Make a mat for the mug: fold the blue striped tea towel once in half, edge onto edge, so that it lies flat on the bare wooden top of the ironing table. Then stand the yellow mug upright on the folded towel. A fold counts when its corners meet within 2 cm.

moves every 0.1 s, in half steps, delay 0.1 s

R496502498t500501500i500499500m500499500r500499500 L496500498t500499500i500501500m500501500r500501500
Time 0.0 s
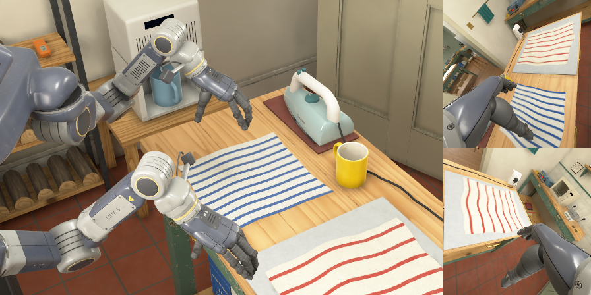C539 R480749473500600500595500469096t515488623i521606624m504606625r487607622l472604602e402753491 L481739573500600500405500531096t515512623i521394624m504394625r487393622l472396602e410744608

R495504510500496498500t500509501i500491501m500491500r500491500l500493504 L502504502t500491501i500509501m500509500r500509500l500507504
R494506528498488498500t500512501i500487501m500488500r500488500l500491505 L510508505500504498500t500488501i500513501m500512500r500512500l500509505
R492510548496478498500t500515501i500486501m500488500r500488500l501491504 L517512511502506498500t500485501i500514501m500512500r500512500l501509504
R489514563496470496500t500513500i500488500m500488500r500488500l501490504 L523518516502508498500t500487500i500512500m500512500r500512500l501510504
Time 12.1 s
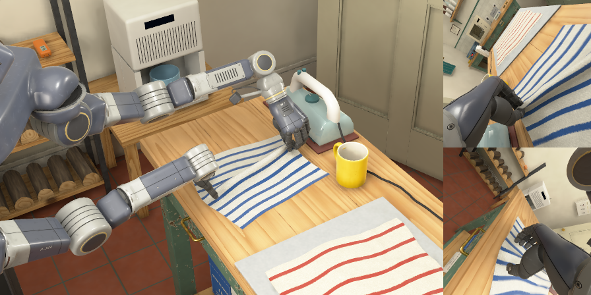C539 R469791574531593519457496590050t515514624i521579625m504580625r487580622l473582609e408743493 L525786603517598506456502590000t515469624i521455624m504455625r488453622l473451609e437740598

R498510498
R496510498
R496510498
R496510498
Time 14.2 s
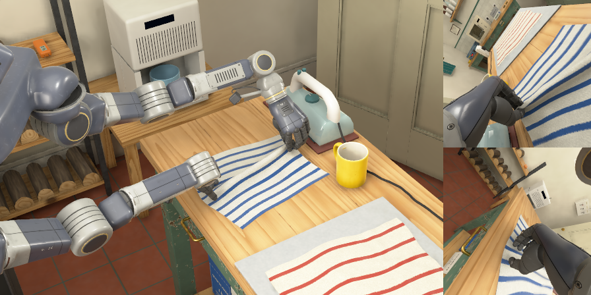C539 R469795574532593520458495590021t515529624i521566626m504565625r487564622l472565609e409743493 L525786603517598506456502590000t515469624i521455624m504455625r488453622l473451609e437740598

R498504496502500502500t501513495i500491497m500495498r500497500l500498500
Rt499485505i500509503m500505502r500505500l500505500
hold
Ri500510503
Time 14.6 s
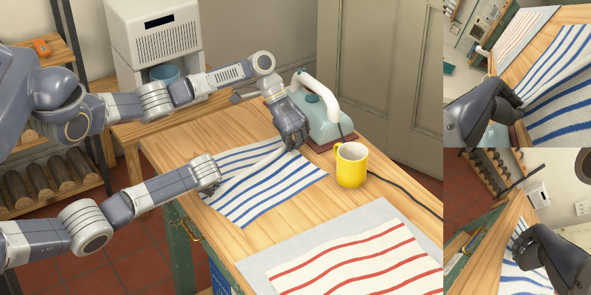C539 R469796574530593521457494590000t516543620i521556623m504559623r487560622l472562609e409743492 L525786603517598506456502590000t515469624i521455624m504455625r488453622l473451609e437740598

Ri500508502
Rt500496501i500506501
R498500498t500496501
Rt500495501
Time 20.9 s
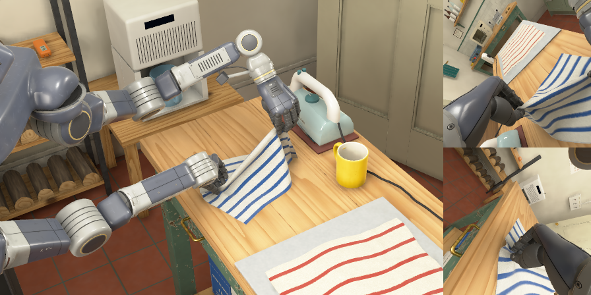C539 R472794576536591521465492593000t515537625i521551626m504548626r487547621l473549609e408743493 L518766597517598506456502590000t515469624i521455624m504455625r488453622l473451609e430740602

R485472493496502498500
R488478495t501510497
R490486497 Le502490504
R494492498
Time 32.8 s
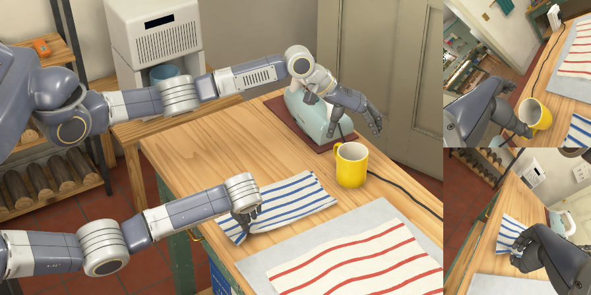C539 R491786532518598504480500598014t515532624i521560625m504562625r488562621l472565609e419744479 L561760582511599499402511517096t515510624i521396625m504396625r487395622l472398603e454728586

R504538494t500500501i500502500m500501500
R497532488
R495524486m500501501
R493516487
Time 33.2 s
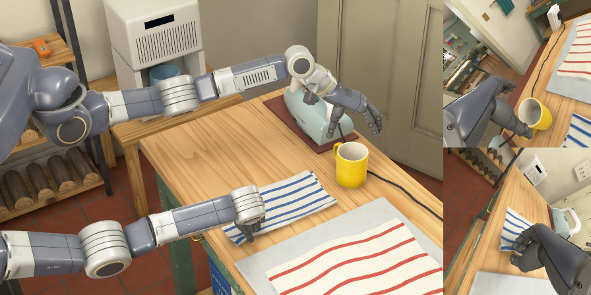C539 R493793531518598504480500598014t515533624i521561625m504562625r488562621l472565609e420744478 L561760582511599498402511517096t515510624i521396625m504396625r487395622l472398603e454729586

R495510490
R494506494
R494502496 L496500498
R490490493
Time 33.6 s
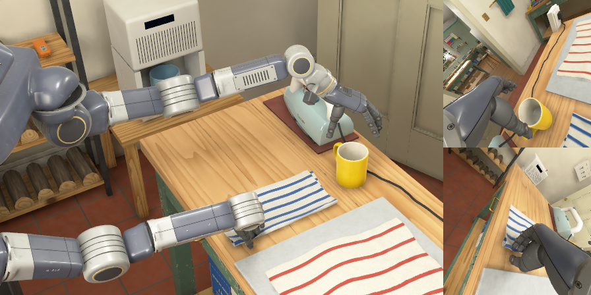C539 R492795530518598504481499598015t515532625i521562625m504562625r488562621l472565609e419746477 L561760582511599498402511517096t515510624i521396625m504396625r487395622l472398603e454728586

R485478489
R477466482e485514511
R472456478
R470444474
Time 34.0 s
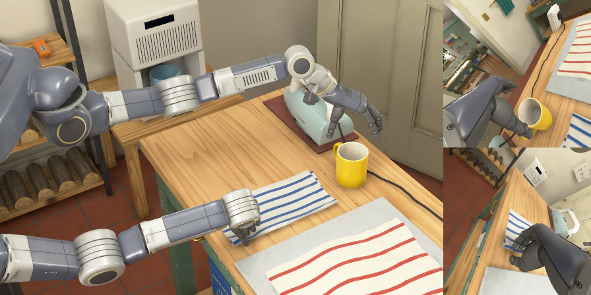C539 R489789527519598504480499598015t515532625i521562625m504562625r488562621l472565609e416750478 L561760582511599498402511517096t515510624i521396625m504396625r487395622l472398603e454729586

R466438469
R463440465
R459442461
R455448456500500502500
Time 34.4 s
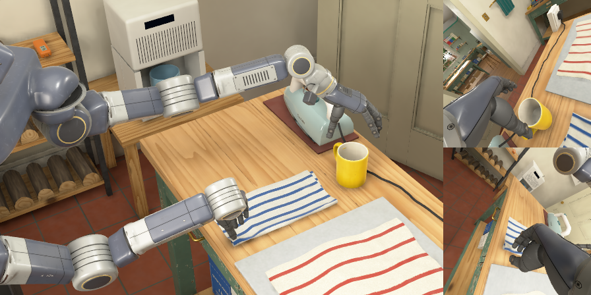C539 R482776520519598504481499598015t515532625i521562625m504562625r488562621l472565609e412754479 L561760582511599498402511517096t515510624i521396625m504396625r487395622l472398603e454729586

R455454456
R457464459
R463472465
R472482474
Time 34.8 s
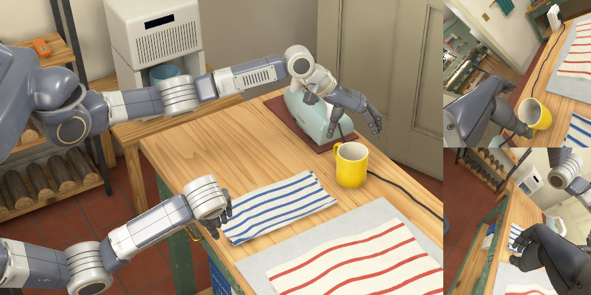C539 R473767511519598504481499598015t515532625i521562625m504562625r488562621l472565609e409758478 L561760582511599498402511517096t515510624i521396625m504396625r487395622l472398603e454729586

R483488483
R491494491
hold
hold
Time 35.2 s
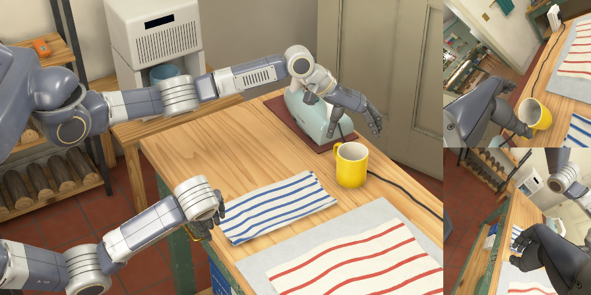C539 R470764508518598504481499598015t515532625i521562625m504562625r488562621l472565609e409759477 L561760582511599498402511517096t515510624i521396625m504396625r487395622l472398603e454729586

R498502498
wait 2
L496520498
L498540498
L498554498
L498558498
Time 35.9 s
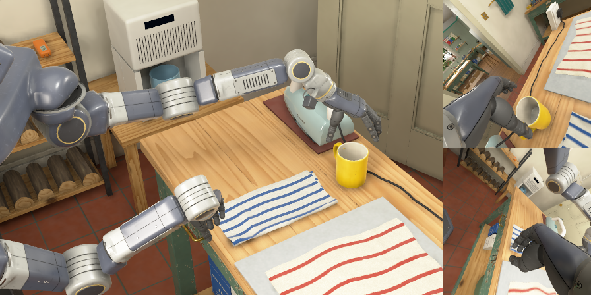C539 R470764508518598504481499598015t515532625i521562625m504562625r488562621l472565609e409759477 L561765582510599498402511517096t515510624i521396625m504396625r487395622l472398603e454731585

L498556498
L498546498e503508492
L498532500
L498520500
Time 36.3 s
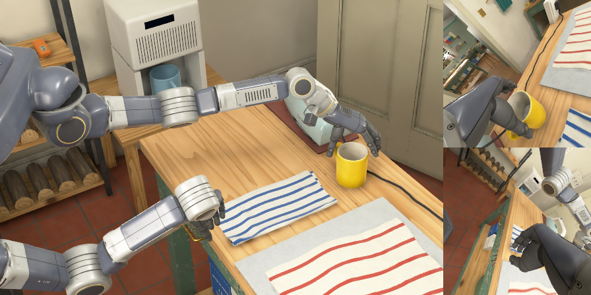C539 R470764508518598504481499598015t515532625i521562625m504562625r488562621l472565609e409759477 L561776581510599498402510517096t515510624i521396625m504396625r487395622l472398603e453735583

L498512498
hold
L496498498
hold
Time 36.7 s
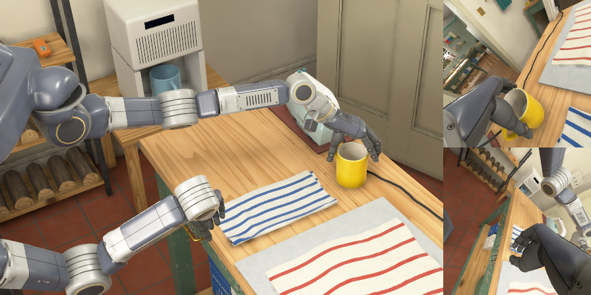C539 R470764508518598504481499598015t515532625i521562625m504562625r488562621l472565609e409759477 L562779582511599498402511517096t515510624i521396625m504396625r487395622l472398603e454736582

hold
Lt500494501i500506501m500504500r500503500
Lt500493501i500507501m500505500r500504500l500501501
Li500506500m500505500r500504500
Lt500496500i500504500m500505500r500504500
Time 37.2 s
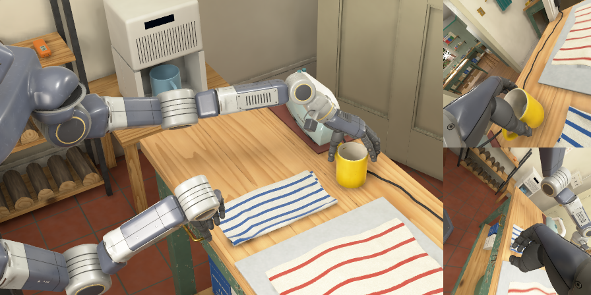C539 R470764508518598504481499598015t515532625i521562625m504562625r488562621l472565609e409759477 L562779582511599498402511517090t515505625i521401626m504399625r487398622l472398604e453736583

Lt500497500i500504500m500505500r500504500l500503501
Lt500497500i500504500m500505500r500504500l500504502
Lt500497500i500504500m500505500r500504500l500502501
Lt500497500i500504500m500505500r500504500l500499500
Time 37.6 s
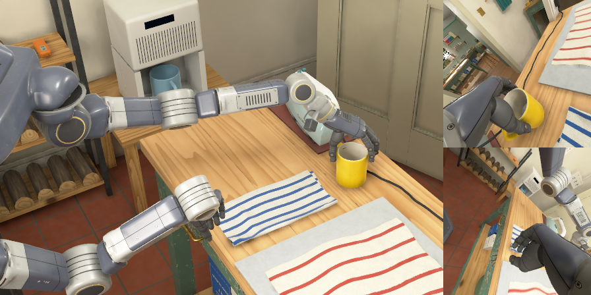C539 R470764508518598504481499598015t515532625i521562625m504562625r488562621l472565609e409759477 L562779582511599498402511517080t515501625i521407626m504405625r487403622l472402605e453736583

Lt500497500i500504500m500505500r500504500l500502501
Lt500502500i500504500m500505500r500504500
Lt500495500i500502500m500501500r500507500l500509503
Lt501482500i500507500m500503499l500509503
Lt502470498i500512500m500505499l500506502
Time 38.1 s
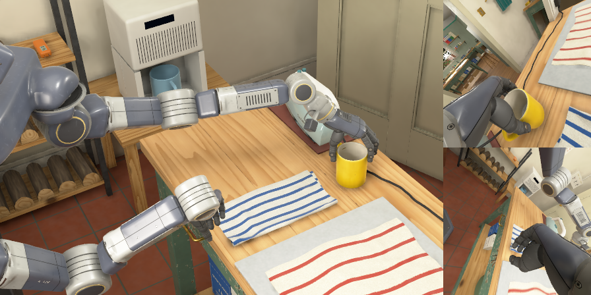C539 R470764508518598504481499598015t515532625i521562625m504562625r488562621l472565609e409759477 L562779582511599498402511517075t515500625i521411625m504410625r487410622l472406607e454736583

Lt501470498i500514500m500508499
Lt501470497i499517499m500511499r500503500l500503500
Li499518499m500512499r500504500
hold
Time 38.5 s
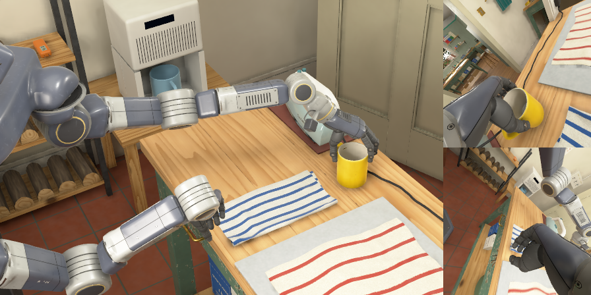C539 R470764508518598504481499598015t515532625i521562625m504562625r488562621l472565609e409759477 L562779582510599498402511517071t515496625i521410625m504409625r487413622l472413609e453736583

hold
L496496498
L492482497
L486464495
L475454490
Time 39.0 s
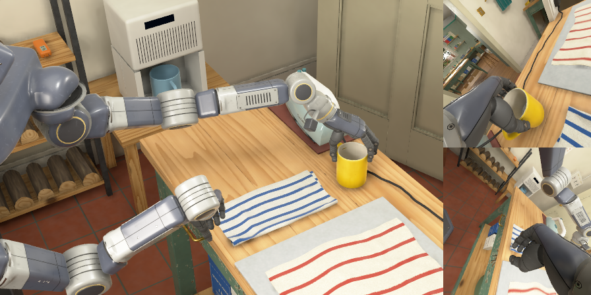C539 R470764508518598504481499598015t515532625i521562625m504562625r488562621l472565609e409759477 L561778581510599498402510517071t516496625i521411625m504410625r487415622l472415609e453736583

L467454485
L469468488
L475480490t499470497i499515500r501504499
hold
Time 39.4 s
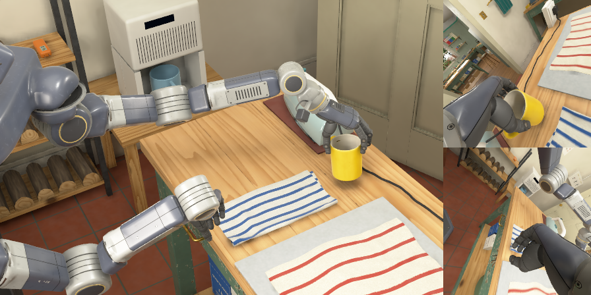C539 R470764508518598504481499598015t515532625i521562625m504562625r488562621l472565609e409759477 L556770579511599499402511517069t517496625i521413625m504410625r487413622l472414609e449737588

L494496498
hold
Lt498471497i499513499r502505500
hold
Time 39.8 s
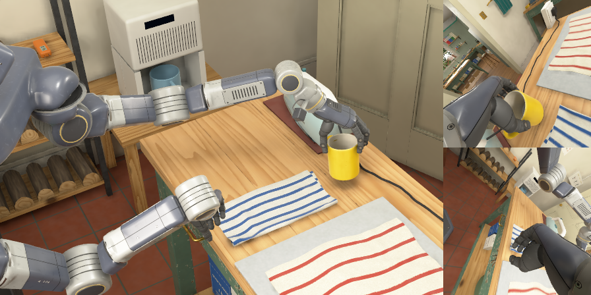C539 R470764508518598504481499598015t515532625i521562625m504562625r488562621l472565609e409759477 L555769579510599498402511517069t516496625i521414626m504410625r486413621l472414609e448737589

hold
L481496490502500500500
L463498483502500502500
L444498476504500502500e468516524
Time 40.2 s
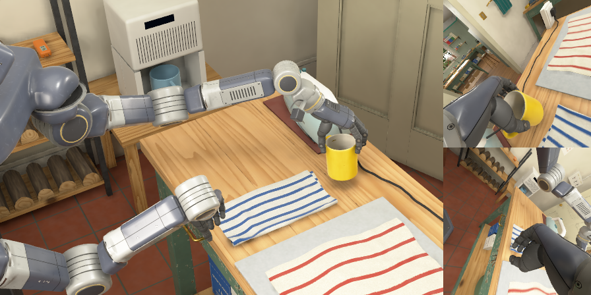C539 R470764508518598504481499598015t515532625i521562625m504562625r488562621l472565609e409759477 L552769577510599499402510517069t515496625i522414626m504410625r487412621l472414609e447738590

L430496471506500504500e462518527
L422498466508500507500e462520521
L421496464508500507500e465518517
L421496464508500505500e465516517
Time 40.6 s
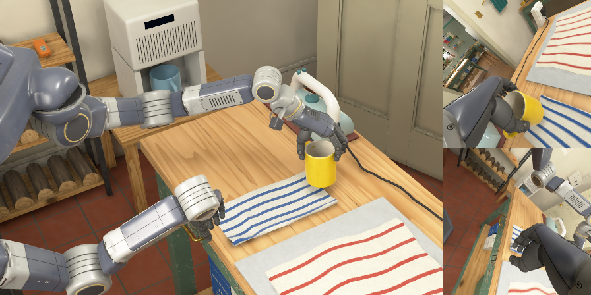C539 R470764508518598504481499598015t515532625i521562625m504562625r488562621l472565609e409759477 L538768571507600503402506517069t515496625i522414626m504410625r487412621l472414609e438743595

L419498464506500504500e467516514
L421500464506500506500e469516510
L424504466506500506500e471516506
L432514471e470520504
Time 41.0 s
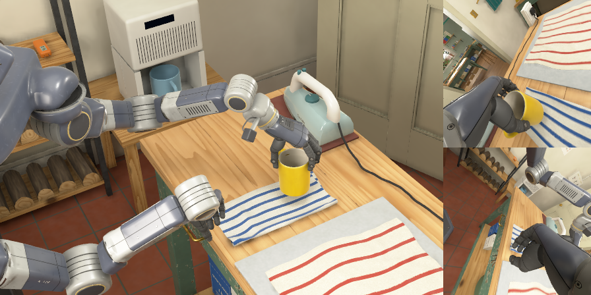C539 R470764508518598504481499598015t515532625i521562625m504562625r488562621l472565609e409759477 L521768564504600508401503517069t515496625i522414626m504410625r487412621l472414609e430748598

L444524476e468524500
L459530483e472524496
L471528486e480520494
L481524490e486514497
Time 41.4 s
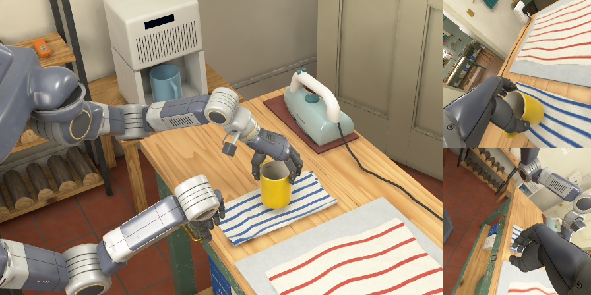C539 R470764508518598504481499598015t515532625i521562625m504562625r488562621l472565609e409759477 L510774559503600508401501517069t515496625i522414626m504410625r487412621l472414609e422754597

L488516495t498471497i498513499m501511499e492508497
L492508497e498502500
Le502498502
hold
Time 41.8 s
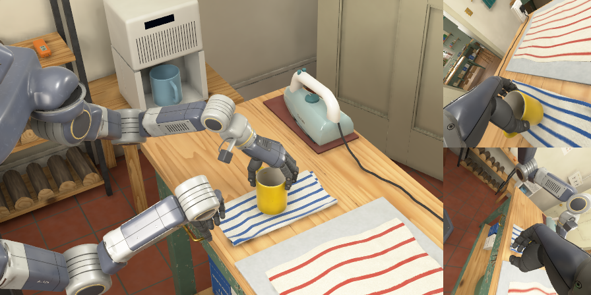C539 R470764508518598504481499598015t515532625i521562625m504562625r488562621l472565609e409759477 L508777558503600508401501517069t514496625i521414625m504410625r487412622l472414609e419757596

hold
L498500498
L498502498
L498504498
L496504500
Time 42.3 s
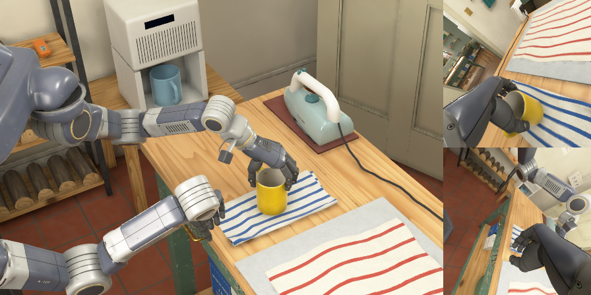C539 R470764508518598504481499598015t515532625i521562625m504562625r488562621l472565609e409759477 L508778558503600508401501517069t514496625i521414625m504410625r487412622l472414609e419757596

hold
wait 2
L498502498t499485500i499507500m501506500r501503500
Lt500499500i500500501m500501500r500500501
Lt500501500i500498500m500498500r500498500l500498500
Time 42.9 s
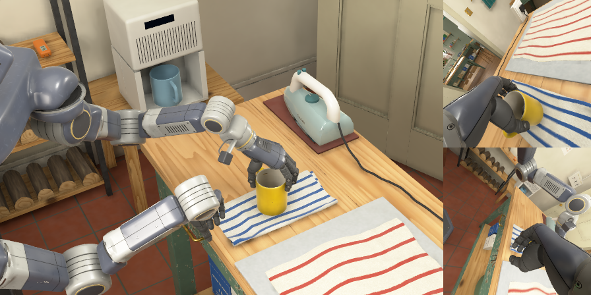C539 R470764508518598504481499598015t515532625i521562625m504562625r488562621l472565609e409759477 L508778558503600508401501517070t514497625i521414625m504410625r487412622l472414609e419757596

Lt500502500i500497500m500497500r500497500l500497500
Lt500503500i500496499m500496500r500496500
L498500500t500507500i500490500m500493500r500491500l500492498
Lt500510499i500490500m500491500r500489500l500487495
Lr501491500
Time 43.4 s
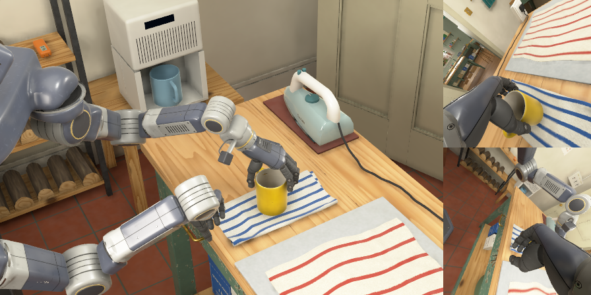C539 R470764508518598504481499598015t515532625i521562625m504562625r488562621l472565609e409759477 L508778558503600509401501517085t514503624i521404626m504403625r487404622l472407608e419757596

Lt501504500i500495500l500493497
hold
hold
hold
L498494498
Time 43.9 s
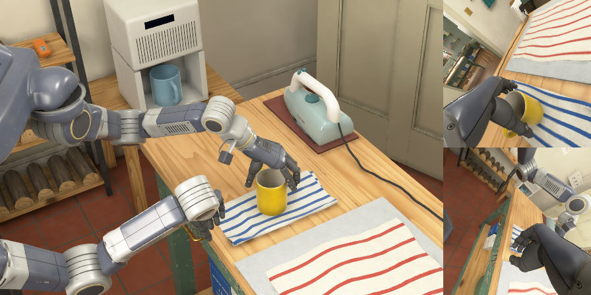C539 R470764508518598504481499598015t515532625i521562625m504562625r488562621l472565609e409759477 L508778558503600509401501517096t515509624i522397625m504398625r488397622l472399604e419757596

L498482496
L497464492
L497450492
L496438498e529462516
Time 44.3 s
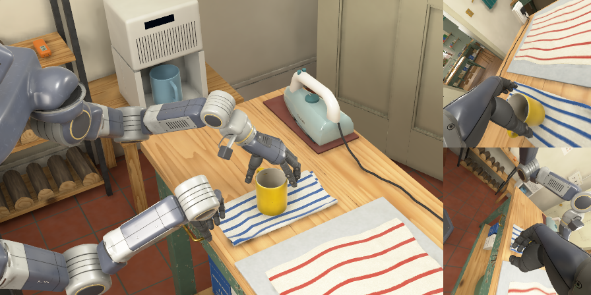C539 R470764508518598504481499598015t515532625i521562625m504562625r488562621l472565609e409759477 L508772557503600508401501517096t515509624i522397625m504398625r488397622l472399604e421755597

L493430508e525456520
L488432525e512460521
L482442547e494468524
L477456566e476478526
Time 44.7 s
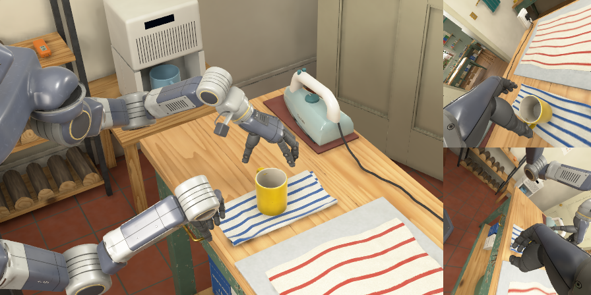C539 R470764508518598504481499598015t515532625i521562625m504562625r488562621l472565609e409759477 L507758561503600509401501517096t515509624i522397625m504398625r488397622l472399604e425748600

L476470578e464486525
L476480574e464490519
L479486563e471492514
L484492547e479494510
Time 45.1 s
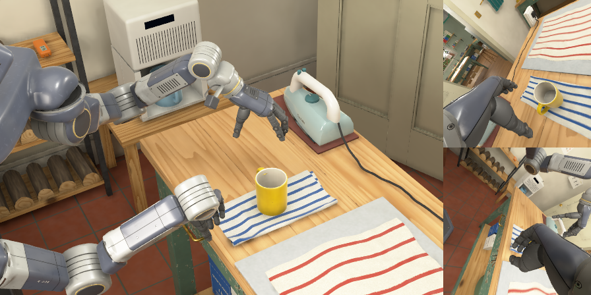C539 R470764508518598504481499598015t515532625i521562625m504562625r488562621l472565609e409759477 L502751577503600508401501517096t515509624i522397625m504398625r488397622l472399604e418745605

L488496531
L493498517
hold
hold
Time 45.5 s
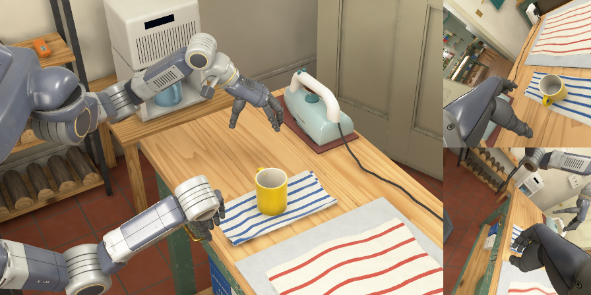C539 R470764508518598504481499598015t515532625i521562625m504562625r488562621l472565609e409759477 L501751583503600508401501517096t515509624i522397625m504398625r488397622l472399604e414744607

L496500498
hold
Rt500492500i500507500m500508500r500508500l500507500
Rt500484500i500516500m500516500r500515500l500513500
Rt500479500i500521500m500520500r500521500l500521500
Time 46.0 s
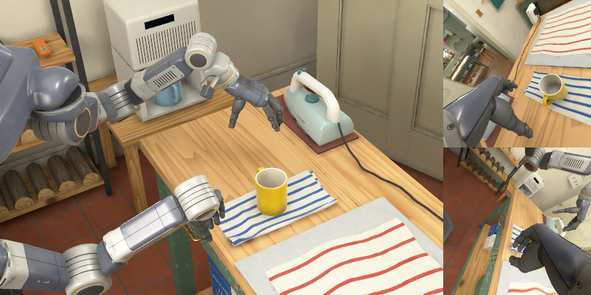C539 R470764508518598504481499598023t515528625i521566625m504566625r488567621l472568609e409759477 L500750583503600509401501517096t515509624i522397625m504398625r488397622l472399604e414744607

Rm500515500r500514500
Rr500508500
hold
hold
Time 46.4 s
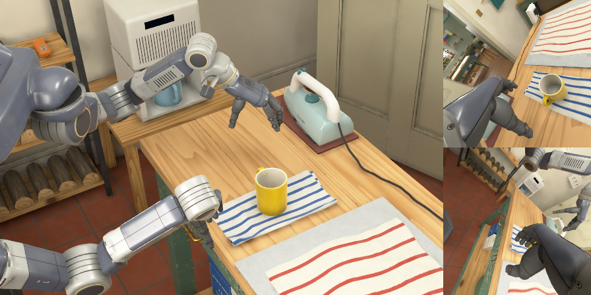C539 R470764508518598504481499598059t515510625i521584625m504584625r487584621l472587609e409759477 L500750583503600509401501517096t515509624i522397625m504398625r488397622l472399604e414744607

hold
hold
hold
hold
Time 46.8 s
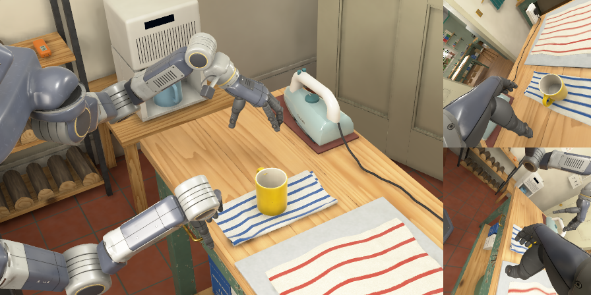C539 R470764508518598504481499598060t515510625i521584625m504584625r487585621l472587609e409759477 L500750583503600509401501517096t515509624i522397625m504398625r488397622l472399604e414744607

hold
hold
hold
hold
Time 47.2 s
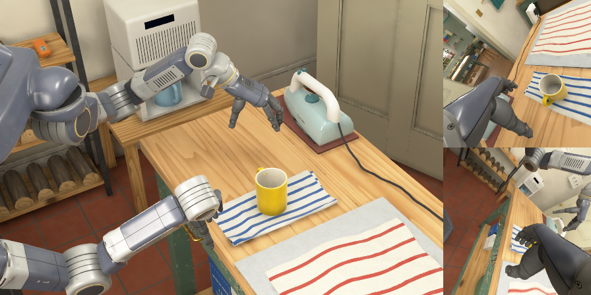C539 R470764508518598504481499598060t515510625i521584625m504584625r487585621l472587609e409759477 L500750583503600508401501517096t515509624i522397625m504398625r488397622l472399604e414744607

done
